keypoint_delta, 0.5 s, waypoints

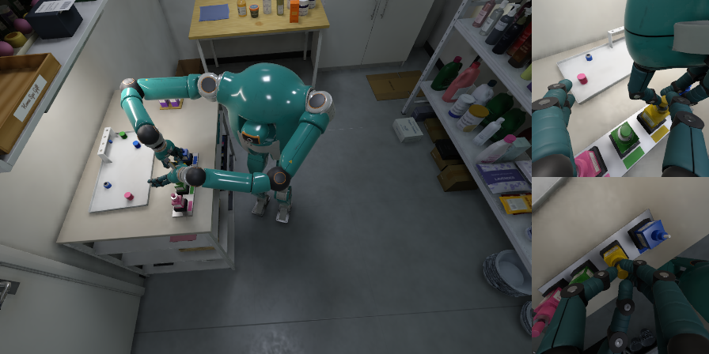R -446 885 636, 3 98 20, 45 -19 87, 4, tips 0 -12 145, 12 7 146, -12 13 147. L -470 861 569, -77 47 44, 52 7 85, 126, tips 0 75 145, 12 -74 147, -12 -74 147. Base. Camera 1874, -4 85 52, 100 5 0

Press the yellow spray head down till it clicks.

R500500500501499505497501497t500503499i500498499m500495498 L495503504499501499499500499t500499501 B500500500
